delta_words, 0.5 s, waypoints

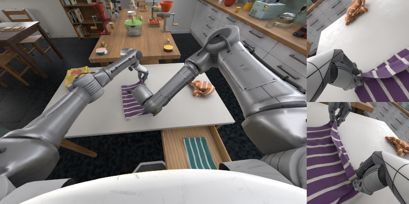R -38 561 383, -20 98 -6, 57 16 80, 0, tips 19 50 132, 25 63 136, 7 61 134, -11 57 131. L -93 561 630, -19 98 -5, -94 -20 -27, 0, tips 18 -47 135, 26 -56 136, 8 -55 137, -11 -51 131. Base. Camera 1413, 0 80 60, 100 0 0

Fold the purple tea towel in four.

R right 3 down 7 away 1 cw 1t501512495i498488495m500499499r500500500 L right 4 down 7 away 1 tipaway 0t503478490i496514495m498510495 B500500500
